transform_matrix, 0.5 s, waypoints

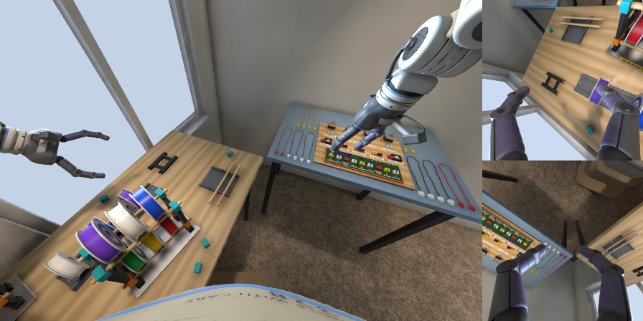R 418 -271 1106, 17 0 -99, -28 96 -5, 52, tips 0 -34 146, 0 34 147. L 435 450 1035, 44 -50 -75, -89 -17 -42, 109, tips 0 63 146, 0 -63 146. Base. Camera 100 3 1400, 67 2 -74, 3 -100 0
right matrix: -0.944 -0.283 0.170 0.418 -0.287 0.958 0.000 -0.271 -0.163 -0.048 -0.986 1.106; gripper: 0.052; thumb: 0.000 -0.034 0.146; index: 0.000 0.034 0.147
left matrix: -0.086 -0.894 0.440 0.435 -0.850 -0.165 -0.501 0.450 0.521 -0.417 -0.745 1.035; gripper: 0.109; thumb: 0.000 0.063 0.146; index: 0.000 -0.063 0.146
base: 0.000 0.000 0.000

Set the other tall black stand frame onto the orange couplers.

right matrix: -0.945 -0.280 0.171 0.417 -0.284 0.959 0.005 -0.270 -0.165 -0.044 -0.985 1.106
left matrix: -0.085 -0.893 0.442 0.433 -0.849 -0.167 -0.501 0.450 0.521 -0.419 -0.744 1.035; gripper: 0.110
base: 0.019 -0.014 -0.094
